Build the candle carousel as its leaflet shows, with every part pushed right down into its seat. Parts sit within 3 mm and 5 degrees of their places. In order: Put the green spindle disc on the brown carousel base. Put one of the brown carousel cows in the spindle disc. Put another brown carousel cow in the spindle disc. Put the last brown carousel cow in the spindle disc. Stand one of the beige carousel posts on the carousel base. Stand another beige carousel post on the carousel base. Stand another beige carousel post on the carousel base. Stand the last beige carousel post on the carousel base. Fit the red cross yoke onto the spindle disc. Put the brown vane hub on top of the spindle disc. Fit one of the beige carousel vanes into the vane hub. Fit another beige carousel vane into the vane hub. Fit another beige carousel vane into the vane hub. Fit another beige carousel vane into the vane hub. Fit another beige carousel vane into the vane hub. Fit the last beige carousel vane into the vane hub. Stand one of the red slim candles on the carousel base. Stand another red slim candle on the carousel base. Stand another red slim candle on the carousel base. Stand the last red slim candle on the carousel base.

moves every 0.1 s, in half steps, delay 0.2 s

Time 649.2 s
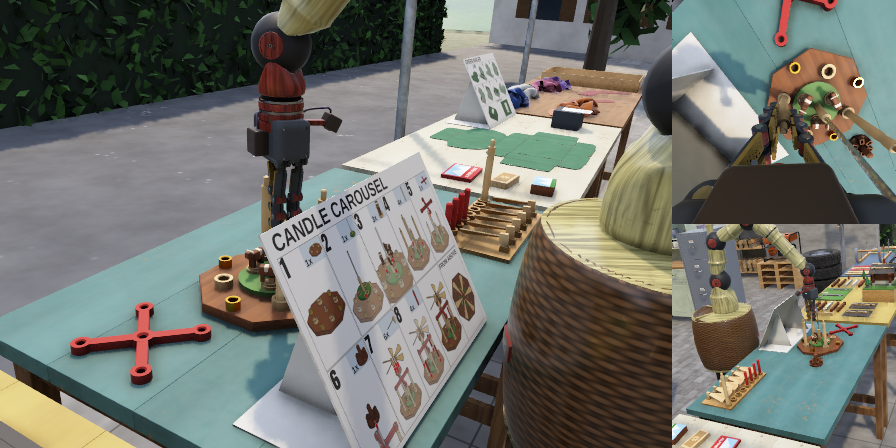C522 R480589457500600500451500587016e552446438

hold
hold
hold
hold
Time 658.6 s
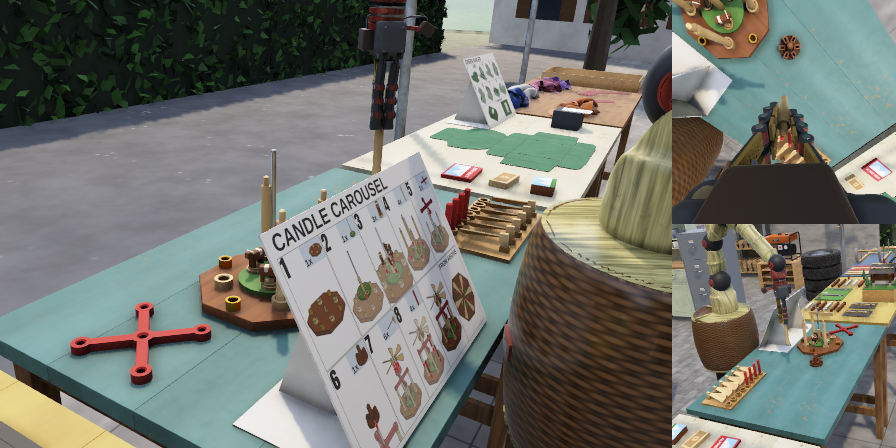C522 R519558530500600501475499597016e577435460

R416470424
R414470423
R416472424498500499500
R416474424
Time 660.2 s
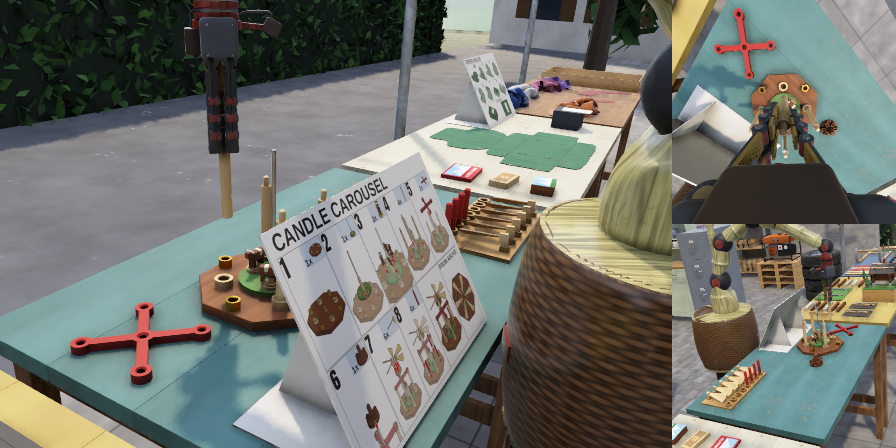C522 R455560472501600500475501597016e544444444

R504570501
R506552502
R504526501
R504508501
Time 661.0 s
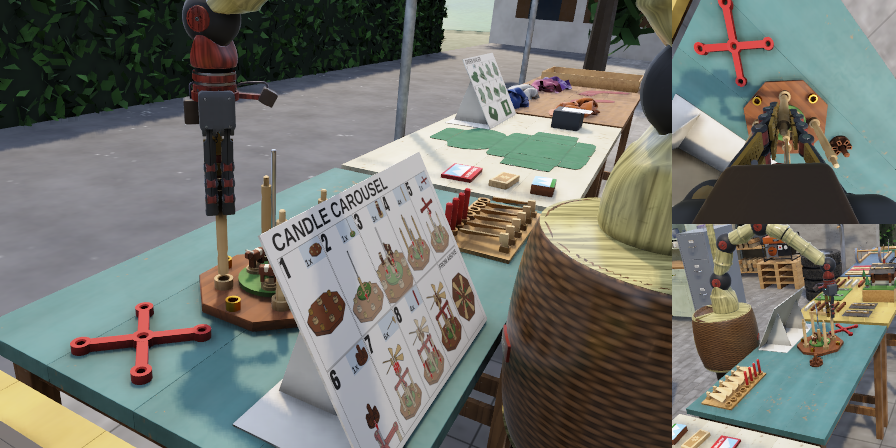C522 R454583472500600500475500597016e537454446

R503498503
Re502518501
hold
hold
hold
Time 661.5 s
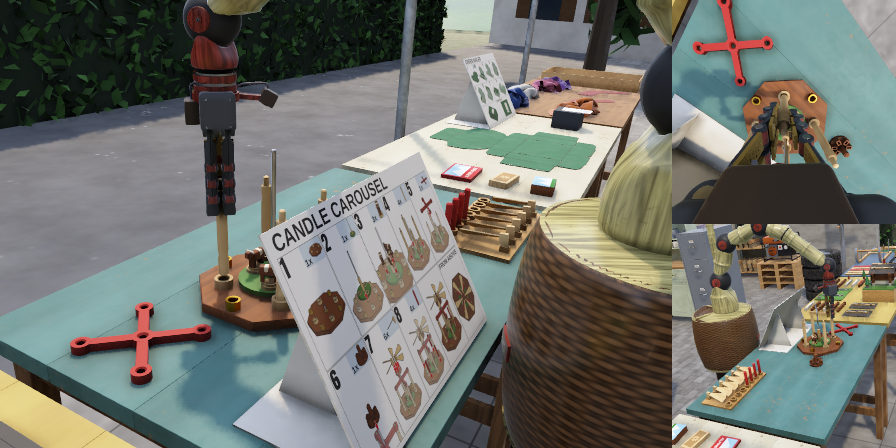C522 R454583472500600499475501597016e537454446

hold
R503504499499500502500
R503510499
R504514499
R502512501
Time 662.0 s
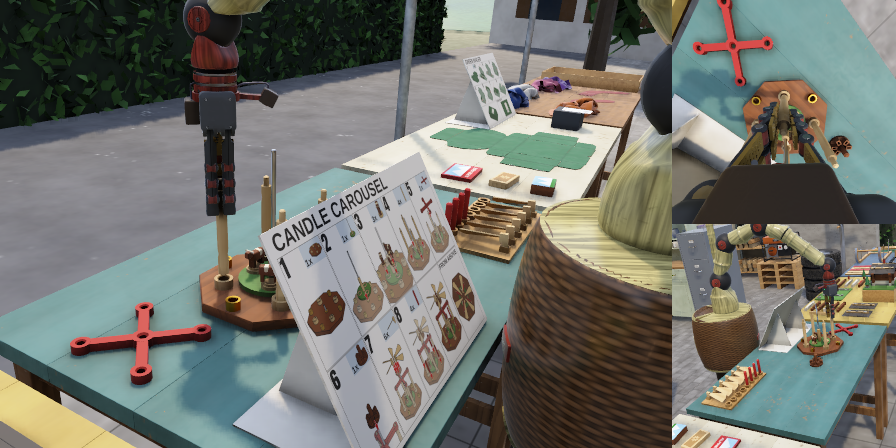C522 R454583472500600499475500597016e537454446

R502512501
R502516501
R503518499
R503516499
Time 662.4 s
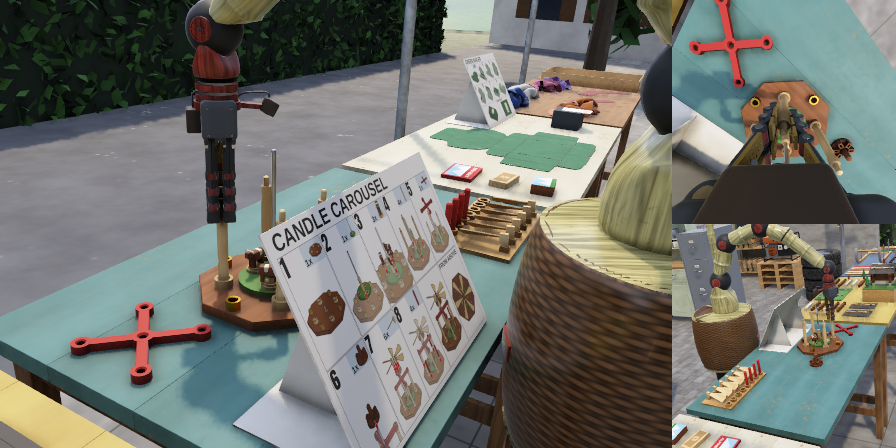C522 R454587472499600499475501597016e536456446

R503508499
R503506499499500502500
hold
hold
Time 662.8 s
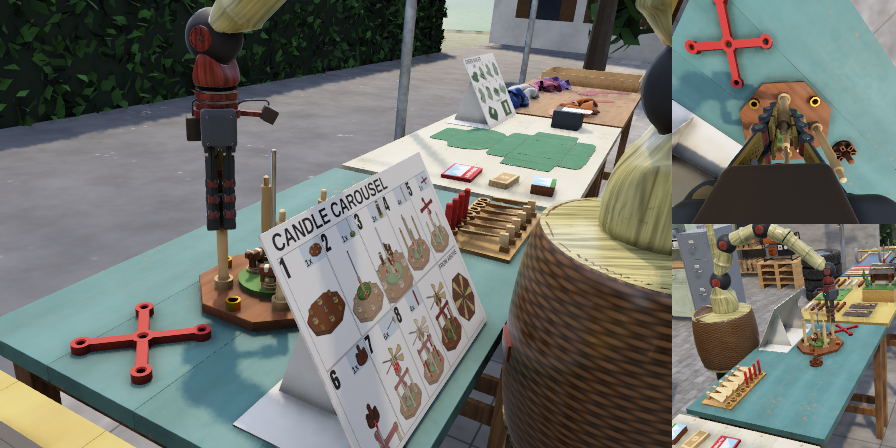C522 R454589472499600499475500597016e535457447

R504502501500500500513
R504500499
R504498499
hold
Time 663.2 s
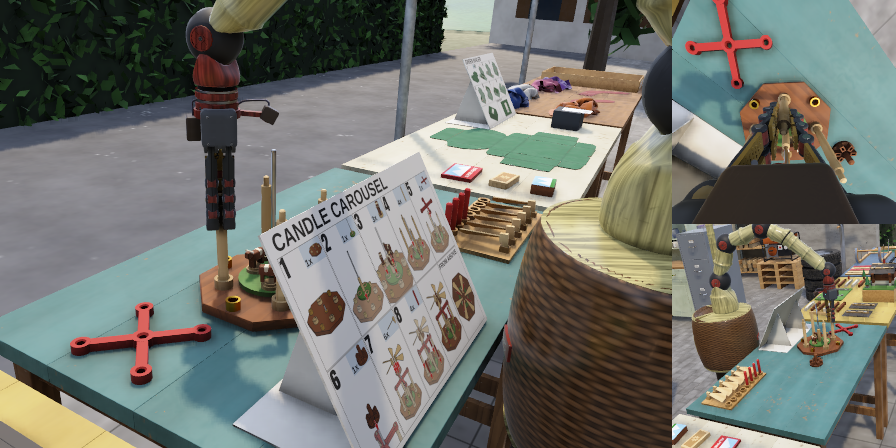C522 R454589472499600499475500597016e535458447

R504494501
hold
hold
hold
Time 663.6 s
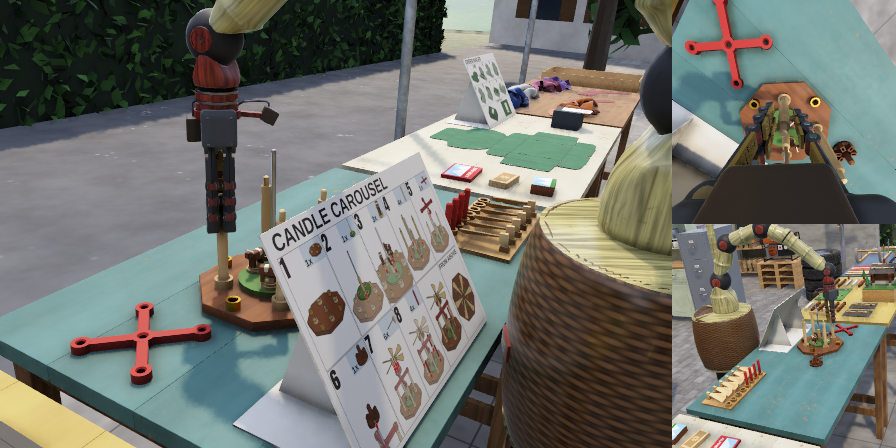C522 R454589472499600499475500597029e535457447

hold
R503472499
R503446499
R500416500500502500500
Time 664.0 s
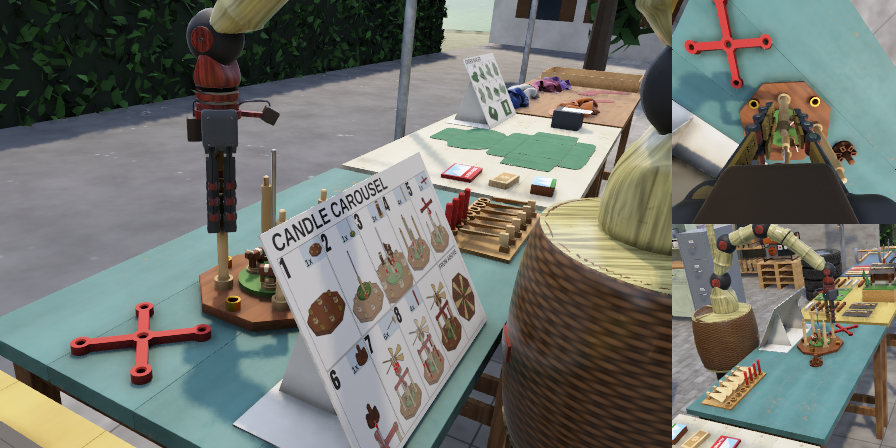C522 R454589472499600499475500597029e535457447

R498410493500506500540
R478436465500516500540
R459476432500526500540
R446514410501532498540
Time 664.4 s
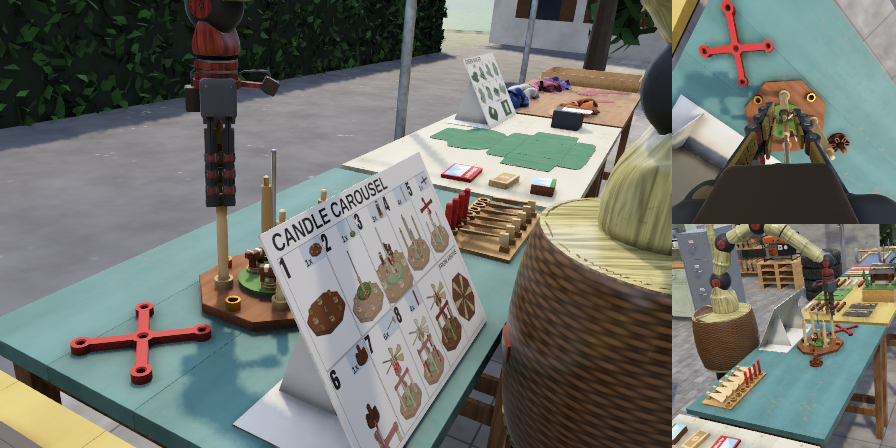C522 R454576471498600499476500597029e540451445

R440528406501534498540
R444538408500536500540
R449544413500536500500
R458560423499536502500
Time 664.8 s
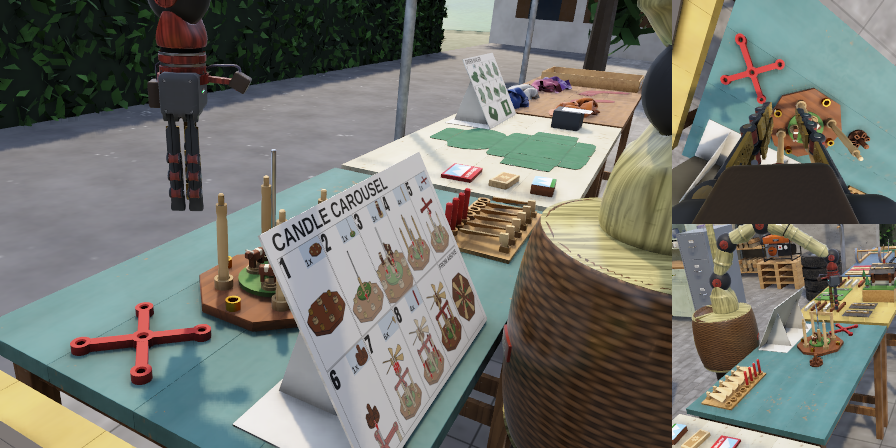C522 R444576456499600500497500600042e534454438

R463574433499536502500
R471592448499536502500
R477598463499534502500
R488596479499530502500
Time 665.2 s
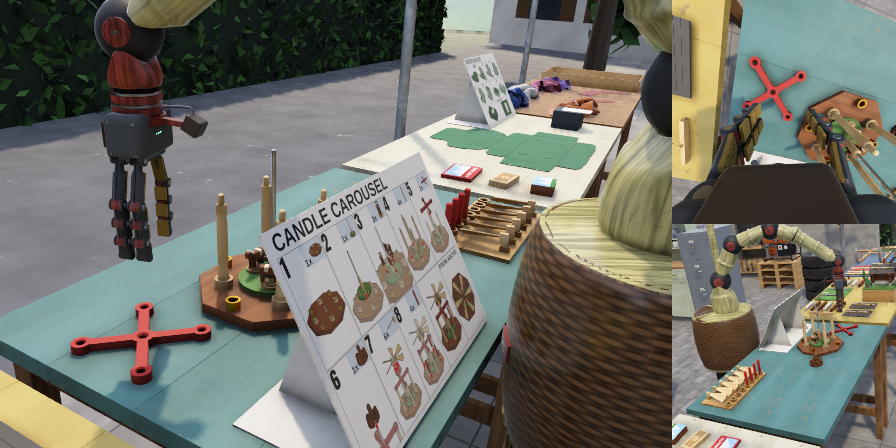C522 R434588439500600501522499598074e524464431

R495582490499526502500
R501564496499520502500
R502546501499514504500
R504524501
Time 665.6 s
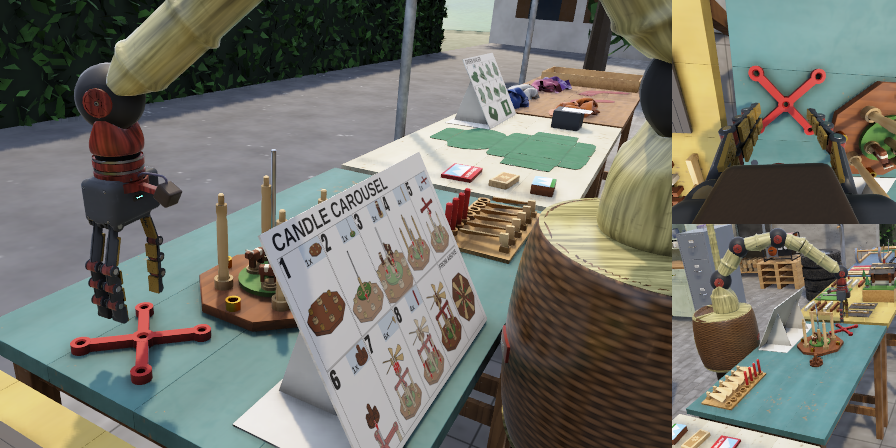C522 R430607433501600501543499590074e516477428

R503508503499502502500
Re495524503
hold
hold
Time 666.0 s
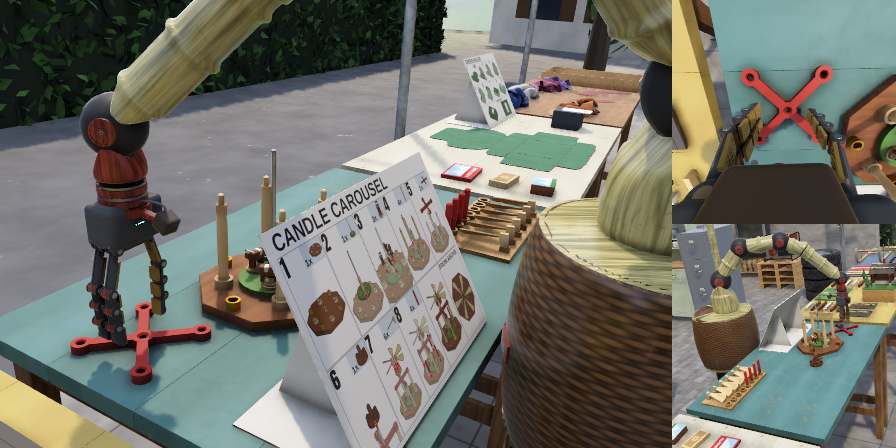C522 R430614433500600500549500587074e514481428

hold
R504498501
R504500501
R506514500
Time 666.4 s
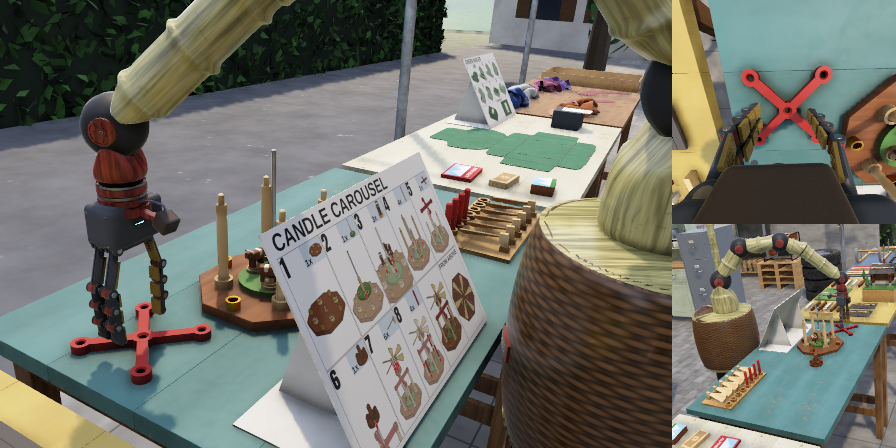C522 R430614433500600500549500587074e515481428

R506528500498502499468
R506534500
R502526501
R502514501
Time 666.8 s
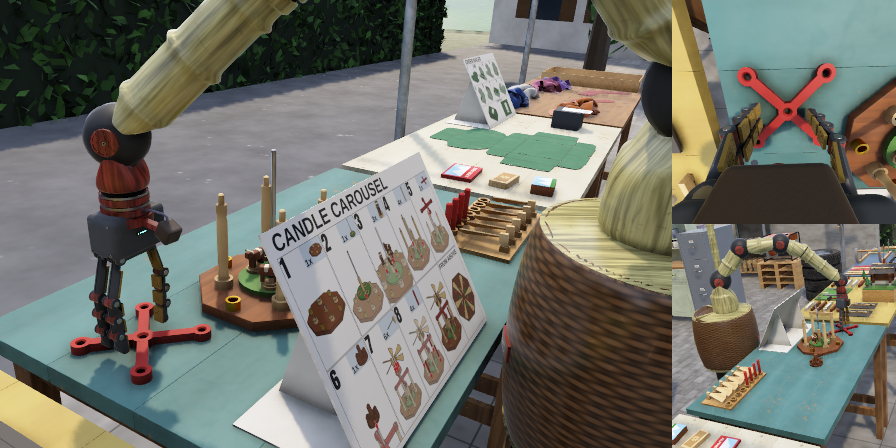C522 R430618433500600500549500587074e514483428

hold
hold
hold
hold
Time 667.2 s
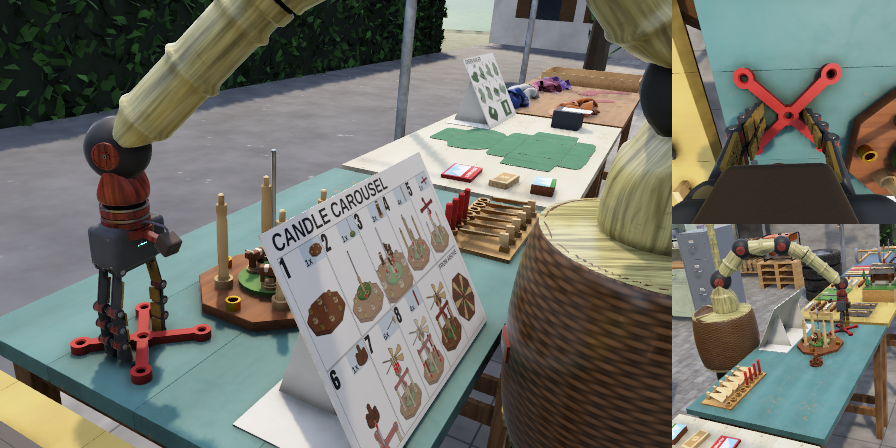C522 R430621433500600500549500587060e513486429

hold
hold
hold
R503472503
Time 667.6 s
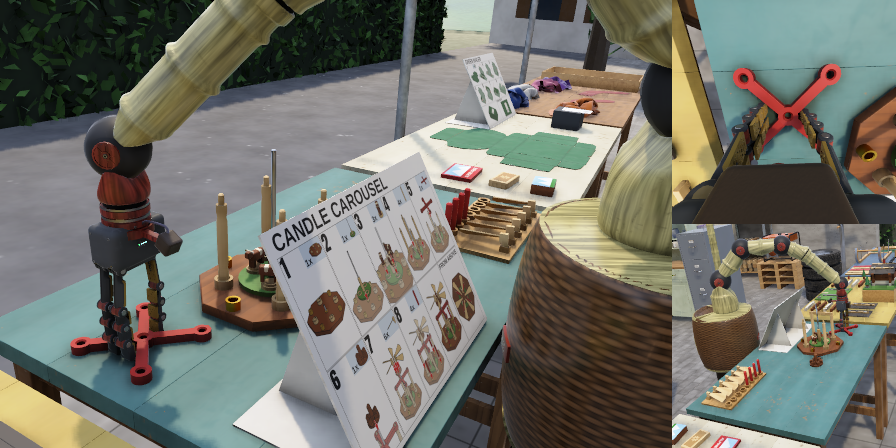C522 R430621433500600500549500587052e513486429

R501444503
R501410503
R504394501
R502382501
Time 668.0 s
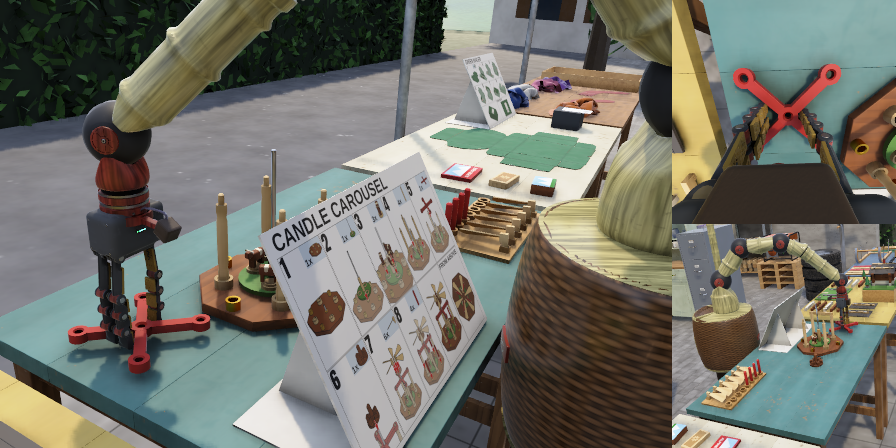C522 R430615433500600499549501587052e514482429

R501378503
R504380506
R511380512501502498500
R523384520
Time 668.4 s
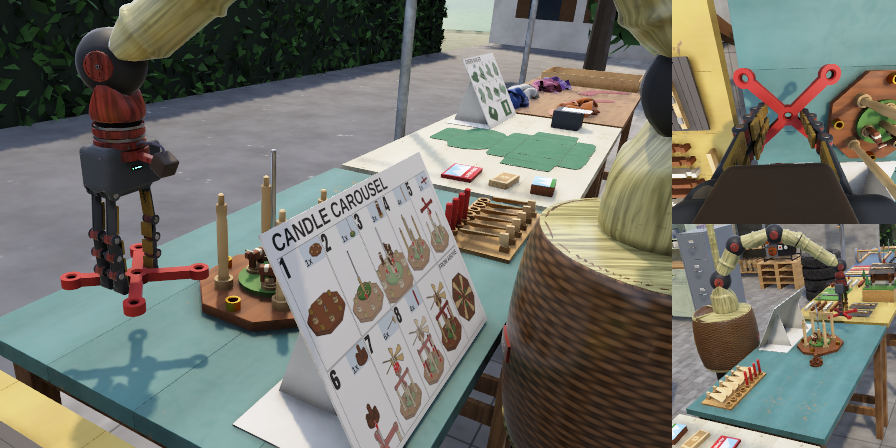C522 R430592433499600500549501587052e520469428

R534386532
R549400544
R558410555
R568428567
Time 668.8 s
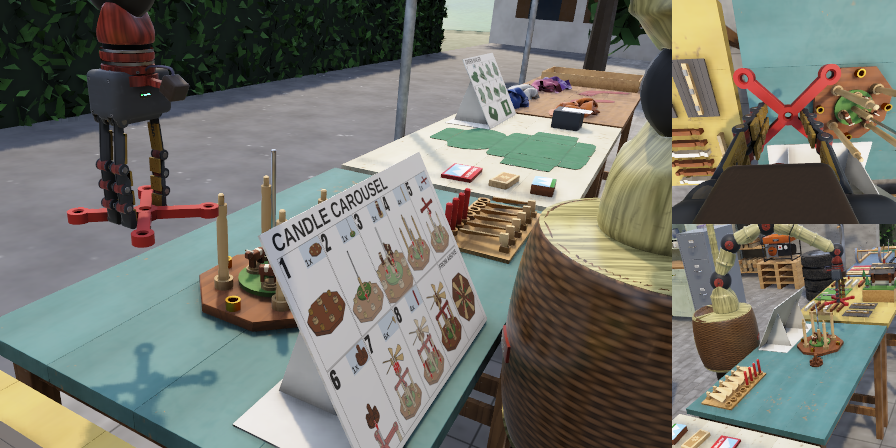C522 R435569437499600500550501587052e529456429

R575442573
R582458578499502497500
R585468579
R587476582
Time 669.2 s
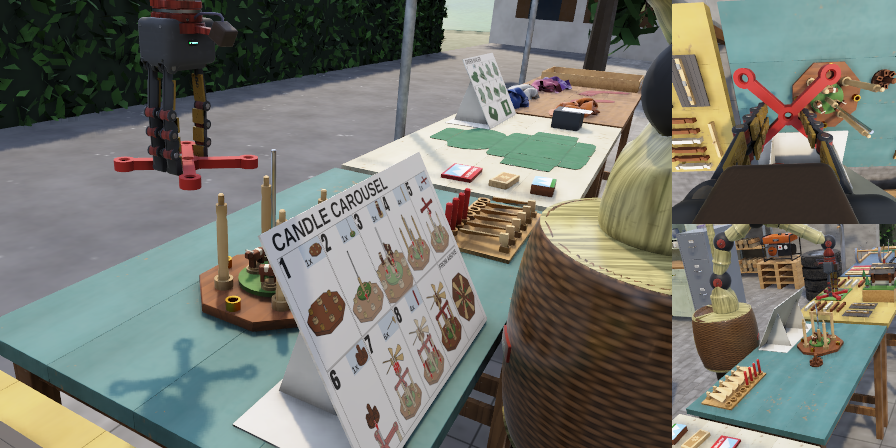C522 R449556451499600500550501587052e542444434

R585480581
R578486575
R569494565
R551506549
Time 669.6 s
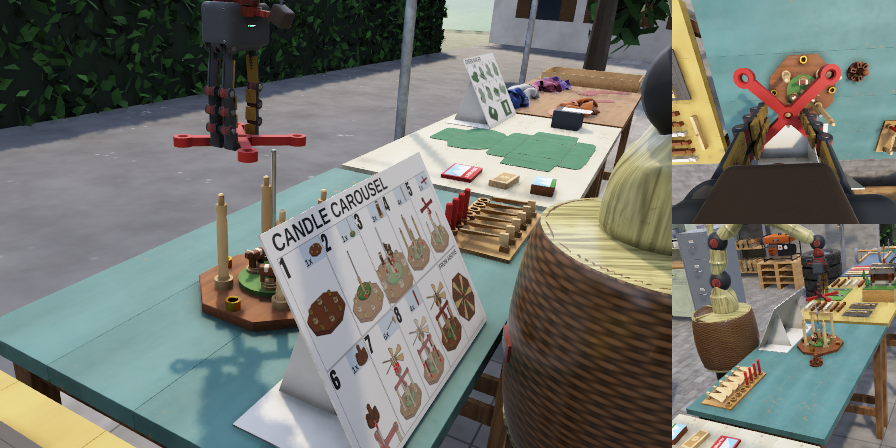C522 R465552467499600499551501586052e555437439

R534514532
R518512515
Re502512501
hold
